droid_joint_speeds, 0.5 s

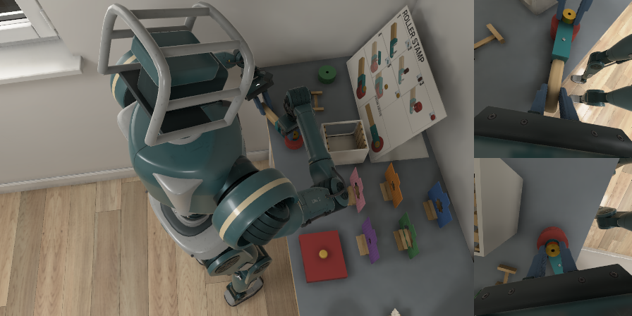R joints 43 5 -68 85 -139 98 162, 395 34 57, 0 0 -100, -100 8 0, 25. L joints 13 40 -29 94 -105 74 -73, 397 185 26, -1 -59 -81, -100 1 0, 23. Torso joints 487. Base. Camera -109 -446 1270, 22 39 -89, 79 -60 -7

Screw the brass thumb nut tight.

[0.00, 0.00, 0.00, 0.00, -0.01, 0.01, 0.05, 0.60, 0.00, 0.00, 0.00, 0.00, 0.00, 0.00, 0.00, 0.99, 0.000, 0.000, 0.000, 0.000]
